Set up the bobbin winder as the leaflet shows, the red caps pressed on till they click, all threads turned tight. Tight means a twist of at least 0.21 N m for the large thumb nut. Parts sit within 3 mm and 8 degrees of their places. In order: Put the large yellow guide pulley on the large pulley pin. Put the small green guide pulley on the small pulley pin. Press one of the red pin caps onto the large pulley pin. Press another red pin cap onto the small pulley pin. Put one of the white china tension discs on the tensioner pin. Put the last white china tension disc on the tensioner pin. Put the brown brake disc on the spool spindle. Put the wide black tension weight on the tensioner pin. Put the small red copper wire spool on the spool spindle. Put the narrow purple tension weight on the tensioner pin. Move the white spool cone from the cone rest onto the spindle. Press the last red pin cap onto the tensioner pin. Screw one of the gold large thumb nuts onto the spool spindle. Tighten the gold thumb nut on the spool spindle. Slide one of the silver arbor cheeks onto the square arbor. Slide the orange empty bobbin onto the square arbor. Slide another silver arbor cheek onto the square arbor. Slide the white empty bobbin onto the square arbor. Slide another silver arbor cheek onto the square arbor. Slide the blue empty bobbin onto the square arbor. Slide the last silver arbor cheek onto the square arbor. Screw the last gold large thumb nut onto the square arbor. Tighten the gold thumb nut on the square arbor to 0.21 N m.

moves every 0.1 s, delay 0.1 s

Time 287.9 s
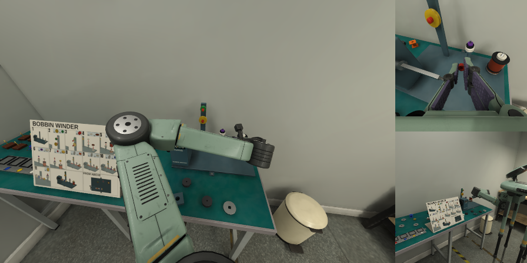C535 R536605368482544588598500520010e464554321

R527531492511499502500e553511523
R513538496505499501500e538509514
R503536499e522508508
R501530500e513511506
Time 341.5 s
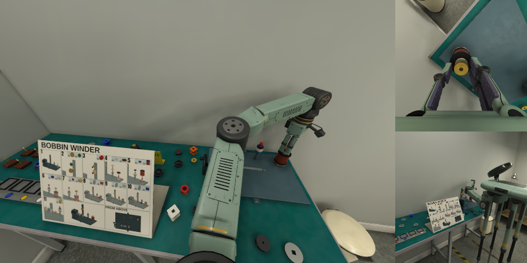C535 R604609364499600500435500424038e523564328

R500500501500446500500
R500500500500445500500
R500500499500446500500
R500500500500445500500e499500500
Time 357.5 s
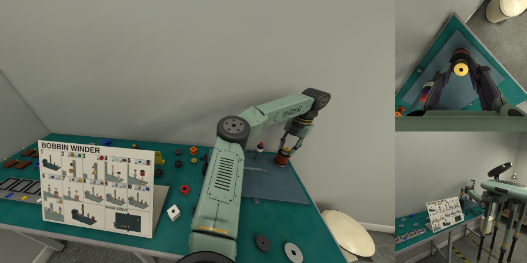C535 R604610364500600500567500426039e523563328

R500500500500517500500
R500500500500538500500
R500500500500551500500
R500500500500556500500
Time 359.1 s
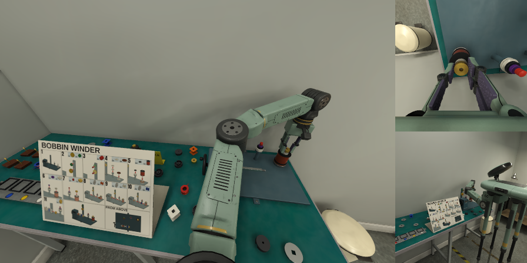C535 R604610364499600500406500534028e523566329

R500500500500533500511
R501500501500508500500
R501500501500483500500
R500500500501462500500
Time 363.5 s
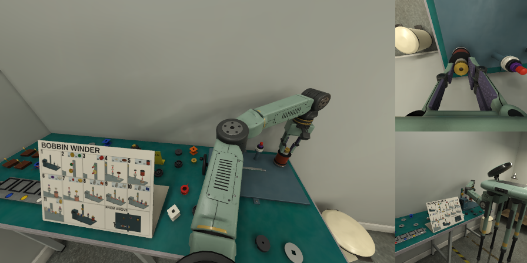C535 R604611364500600500401500517036e523566328

R500500500501455500500
R500500501501454500500
R500500501500454500500
R500500500500455500500
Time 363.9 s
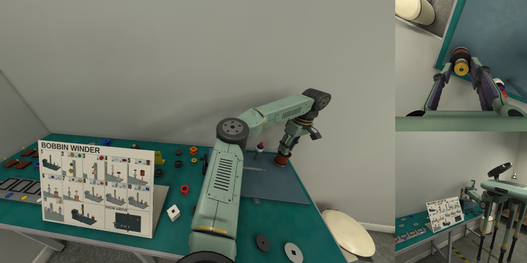C535 R604611364499600500408500462039e523565328

R500500500500454500500e500502500
R500499500500456500500
R500500500500462500500
R500500500500474500482
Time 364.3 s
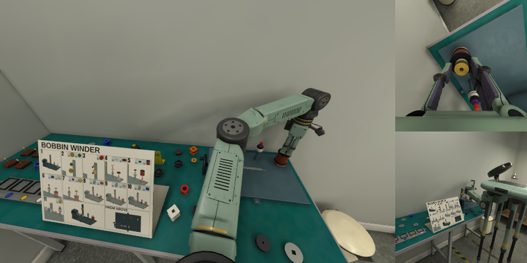C535 R604610364500600500449499414039e524565328

R500500500500496500500
R500500500500517500500
R500500499500537500500
R500500500500547500500
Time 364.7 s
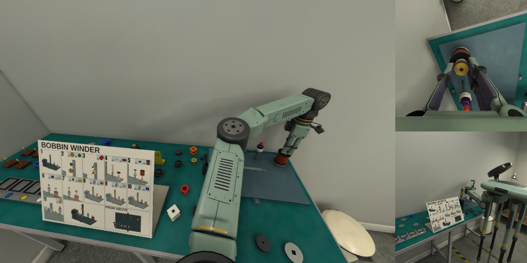C535 R604610364499600500453499412028e523565328

R500500500500544500500
R500500500500534500500
R500500501500529500490
R500500501500528500500
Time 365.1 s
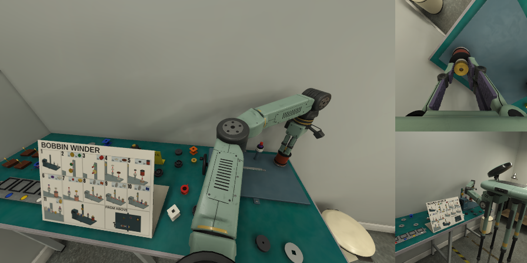C535 R604610364499600500413499452028e523566328

R500500501500528500500
R500500500500527500500
R500500500500527500500
R500500500500527500500
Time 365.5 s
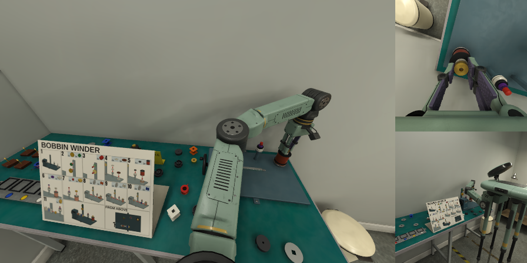C535 R604610364499600500401499489027e523566329

R500500501500528500500
R500500501500528500500
R500500500500528500500
R500500500500528500500
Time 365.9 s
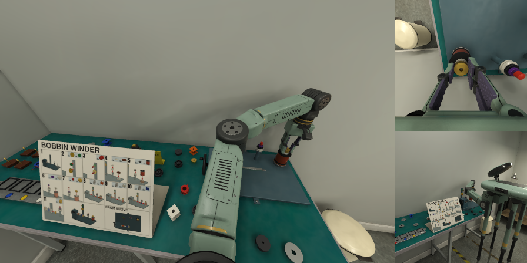C535 R604610364499600500403499523027e523566329

R500500500500528500500
R500500500500528500500
R500500500500528500500
R500500500500500500500
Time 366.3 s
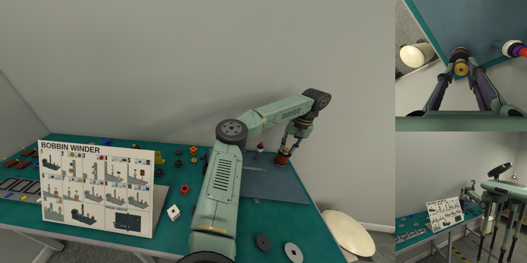C535 R604610364500600500419499559028e523567329

hold
hold
hold
hold
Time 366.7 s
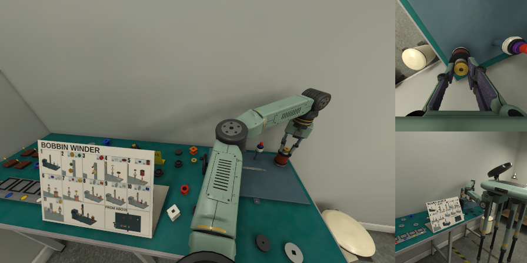C535 R604611364500600500420500560027e523567329

hold
R500500500500503500500
R500500500500506500500
R500500500500509500500
R500500500500509500513
hold
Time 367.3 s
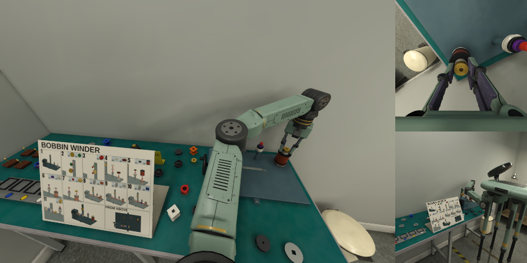C535 R604611364500600500424500566027e523567329

hold
hold
R500499500
R500492500
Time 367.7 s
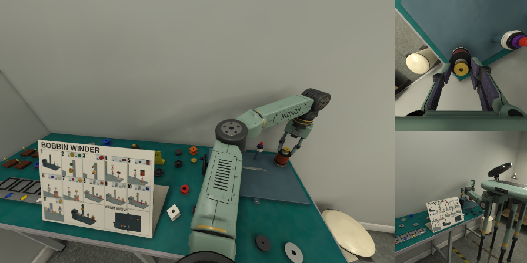C535 R604611364500600500427500568041e523567329

R499483499500500500521
R493473497501499500500
R484467495501498500500
R470470490501496501500
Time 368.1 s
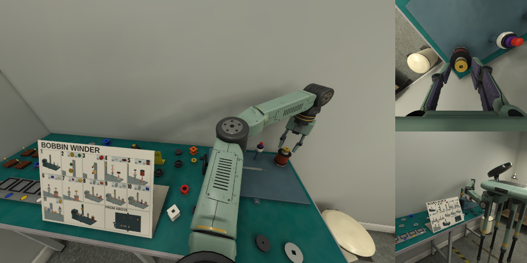C535 R602602363500600501426499567051e520562328

R460477486501494501500
R455482484501493501500
R453481484501493501500
R454482484501493501500
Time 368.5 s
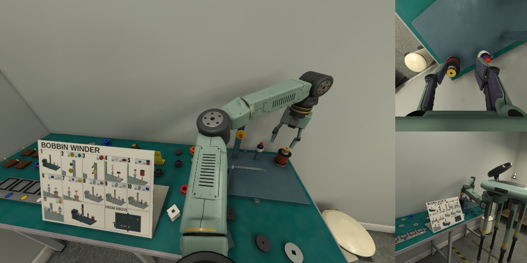C535 R588594359499600503422497562062e507558329

R453482484501493501500
R453482484501493501500e453480488
R454482484500493501500e455477484
R456483484500493501500
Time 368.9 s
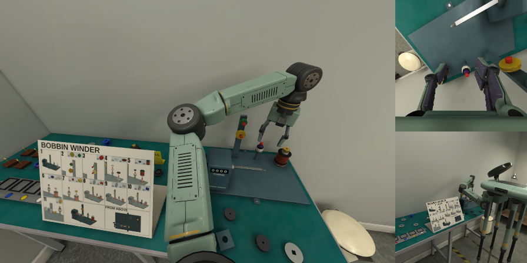C535 R567585351498600506415495553062e483550325

R460485486500493501500
R470489490500495501500
R481493493500497501500
R490497496
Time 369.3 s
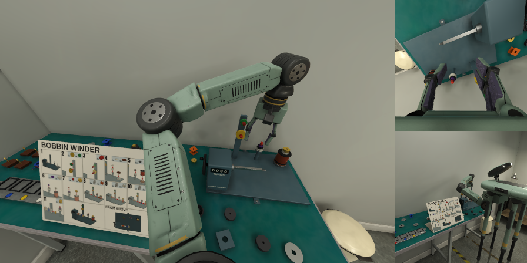C535 R554580347497600507412494546062e472547321

hold
hold
hold
B500501500
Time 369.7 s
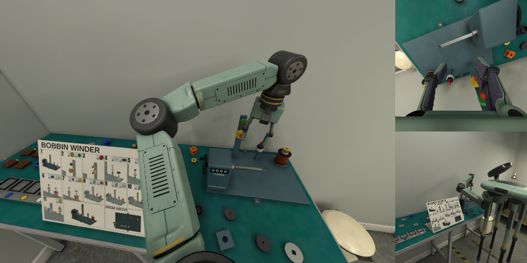C535 R551579345496600507411493545062e470547320

B500505500
B500511500
B500517500
B500522500
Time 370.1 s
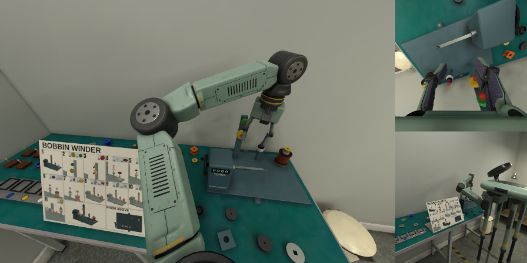C535 R551579345496600507411493545062e470547320

B500526500
B500531500
B500535500
B500538500
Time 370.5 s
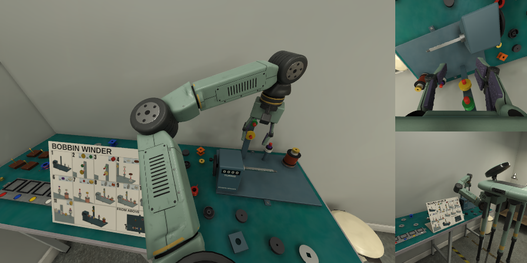C535 R551579345496600507411493545062e470547320

B500540500
B500543500
B500545500
B500545500
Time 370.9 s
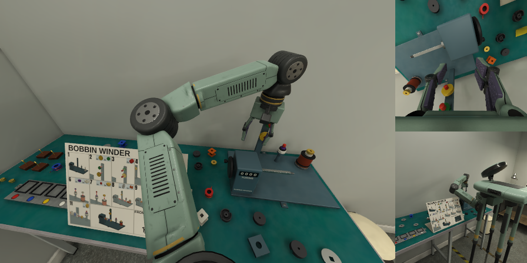C535 R551579345496600507411493545062e468547321

B500544501
B500543501
B500542500
B500539500
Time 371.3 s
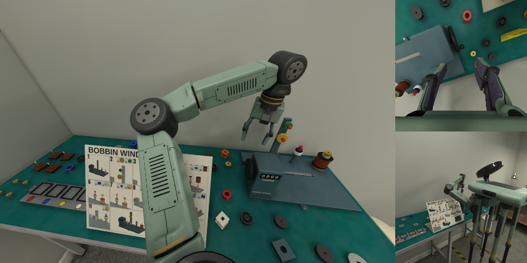C535 R551579345496600507411493545062e468547321

B500534500
B500532500
B501527500
B501523500
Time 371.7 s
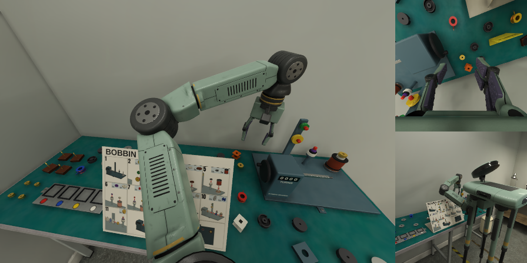C535 R551579345496600507411493545062e470547320

B500517500
B500511500
B500505500
hold
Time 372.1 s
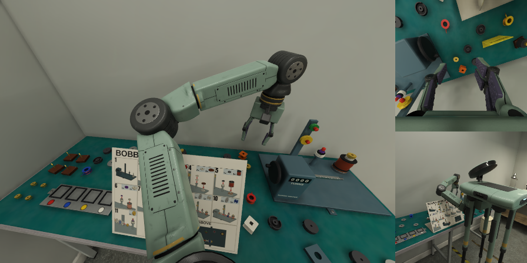C535 R551579346496600507411493545062e470547321

hold
hold
hold
R491502502500499500500
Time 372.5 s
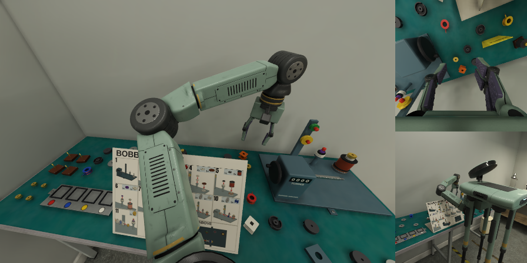C535 R551579345496600507411493545062e470547320

R482505504499498499500
R468509508498496498500
R458512511497494498500
R451513512497493498500e460513484
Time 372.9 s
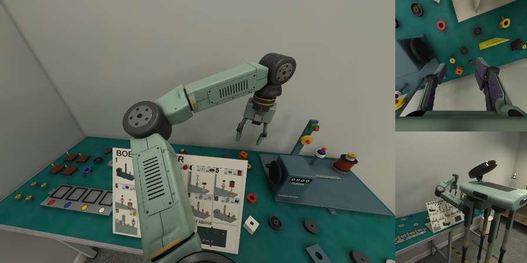C535 R541582348497600505409496542062e460551318

R449513512497493498500e460502476
R449514513498493498500e462502474
R448514513498493498500e465509477
R448514513497493498500e468516480
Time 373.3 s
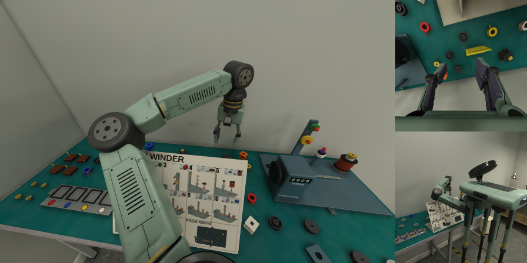C535 R521587353500600501405500532062e444554308

R447514513497493498500e472507477
R449514513497493498500e476499474
R449513513497493498500e479502477
R449514513497493498500
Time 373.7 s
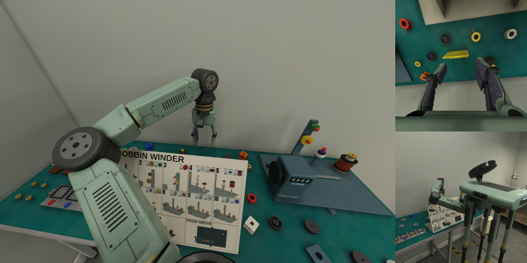C535 R502593358504600497403504524062e435556301

R448515513498493499500
R449514511498493499500
R448514509498492499500
R447515505499491499500
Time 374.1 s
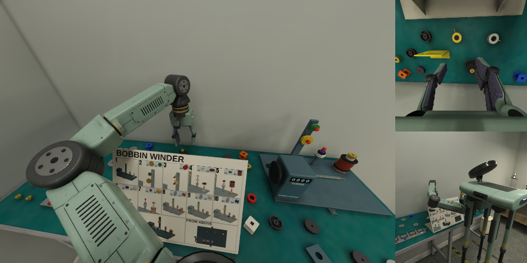C535 R480598363507600494401508514062e428560294

R447515501499491500500
R446514497500491501500
R447514493500490502500
R448514489501490503500
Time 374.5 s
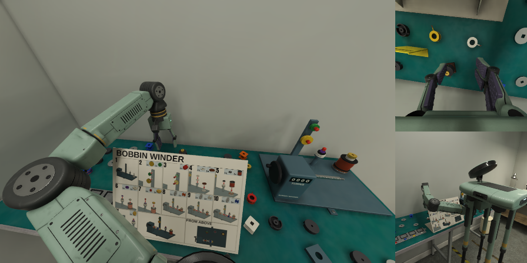C535 R458604364509599493400509501062e422565286

R449514485501489503500
R450514482502489503500
R451514481502490504500
R450514479502490504500
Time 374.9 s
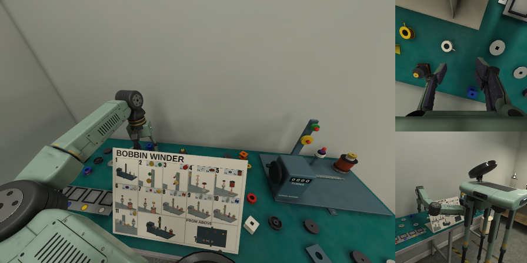C535 R435611357506600497401505484062e414569271

R451515480502489504500
R458521483502490503500
R468527487501493503500
R480527492500496502500
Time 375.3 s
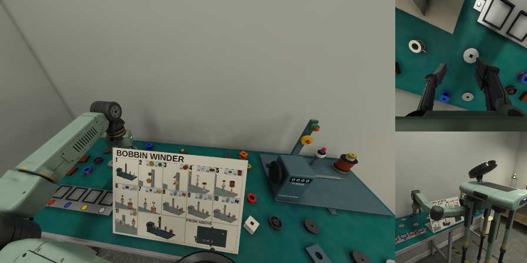C535 R416619350502600500405501470062e411573260

R492520497
R499511500
hold
hold
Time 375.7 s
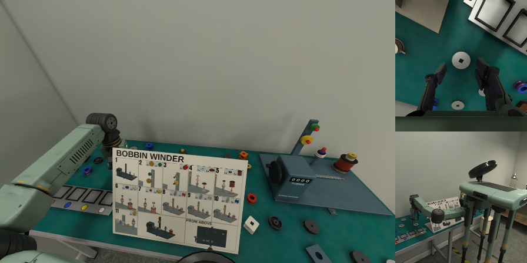C535 R412626348500600500405500468062e410576259

hold
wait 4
R501506499
R500513499
R500519499
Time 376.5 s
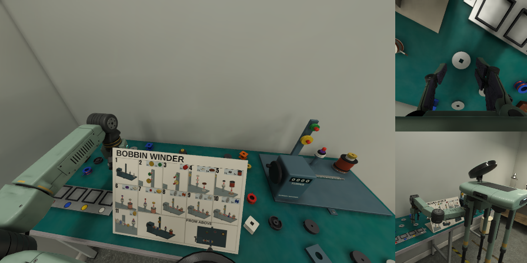C535 R412626348500600500405500468062e410576259

R500520499
R500516500
R500511500
R500506500
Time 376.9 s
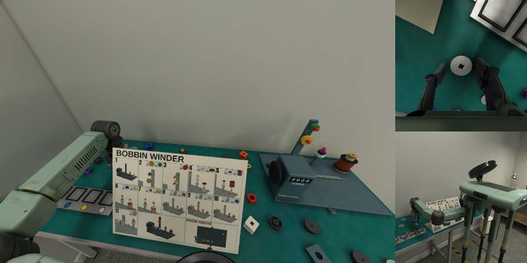C535 R412634348500600500405500468062e410580258

hold
hold
R500499500501500500478
hold
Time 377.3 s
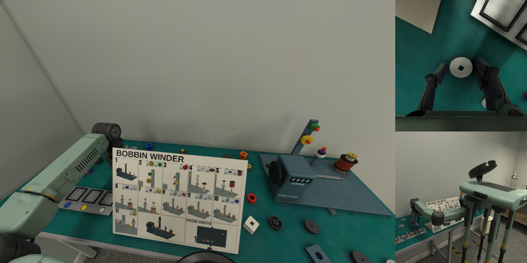C535 R412635348500600500405500468062e410581258

R500500500
hold
hold
hold
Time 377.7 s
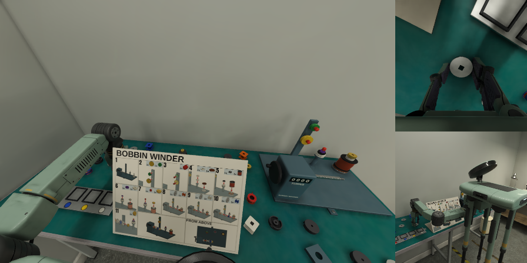C535 R412635348500600501405500468049e410581257

hold
hold
hold
hold
R500491500
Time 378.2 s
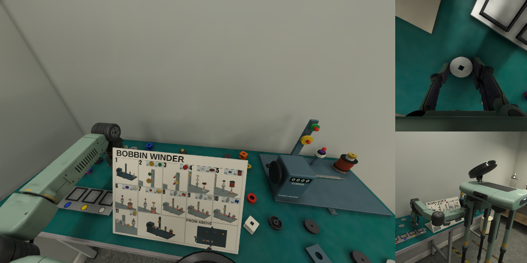C535 R412635348500600501405500468048e410581257

R500479500
R500465500
R500459500
R500463500
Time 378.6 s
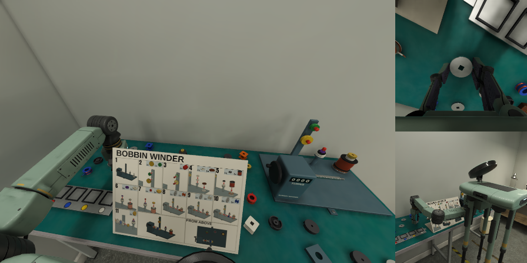C535 R412625348500600501405500468048e410577257

R500475500
R500487501
hold
R500500500
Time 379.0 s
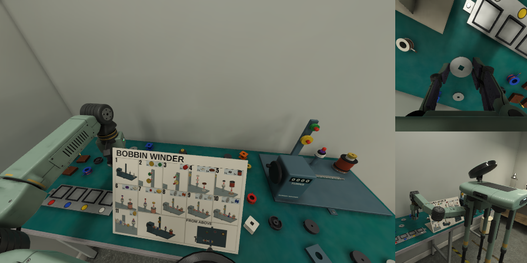C535 R412616348500600501405500468048e411571259

hold
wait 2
B497500500
B487500500
B472499500
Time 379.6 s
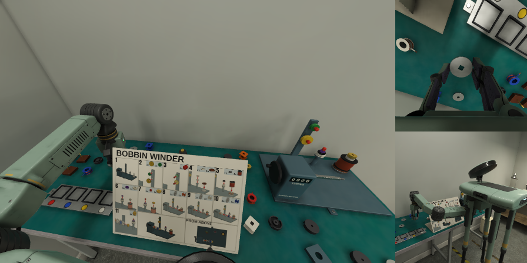C535 R412616348500600500405500468048e411571258

B456499500
B446500500
B439500500
B437500500
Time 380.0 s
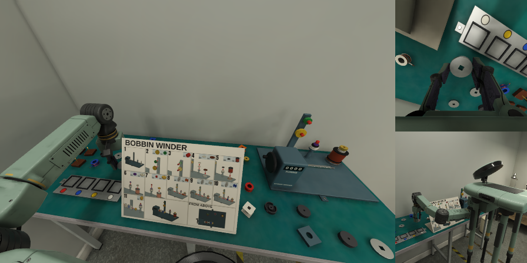C535 R412616348500600500405500468048e411571258

B438499500
B444499500
B454500500
B468500500
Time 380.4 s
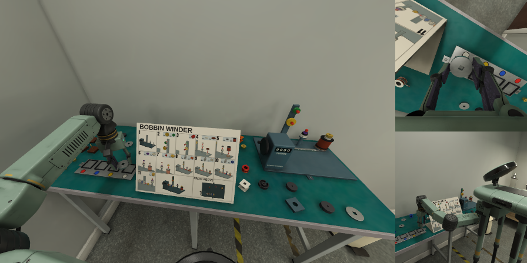C535 R412616348500600501405500468048e411571257

R500501502499500500500 B483500500
hold
hold
hold
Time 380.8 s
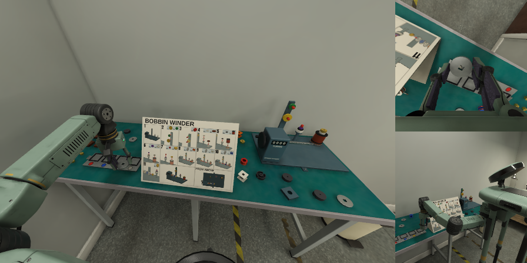C535 R412616348500600500405500468048e411571259

hold
R500499499
hold
hold
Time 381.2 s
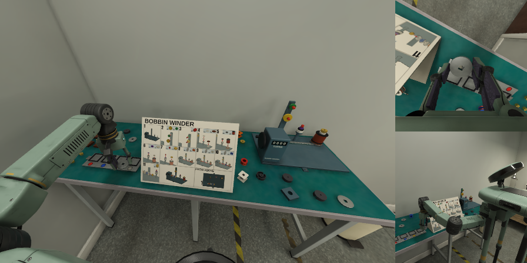C535 R412616348500600500405500468048e411571259

R508495496499501499500
R517489492497501498500
R528482486496502497500e503481497
R538477482494503496500e505472496
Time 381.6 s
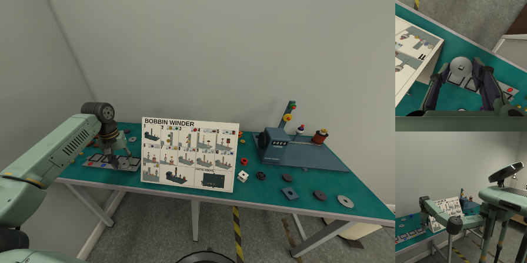C535 R417613346502600498405501469048e411567258

R544473479493504496500e506472498
R546471478492504495500
R546472477492504494500
R546471477492504494500
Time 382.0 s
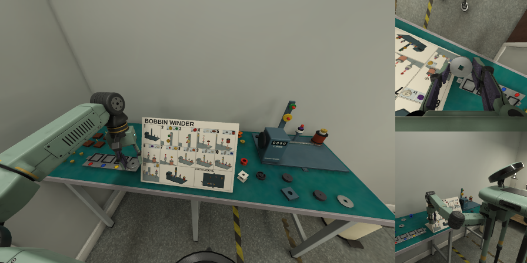C535 R432604338506599490404503473048e413559257

R546471478492504495500
R546471478492504495500e507483506
R548471478492504494500e508482506
R546471478493503494500e508483507
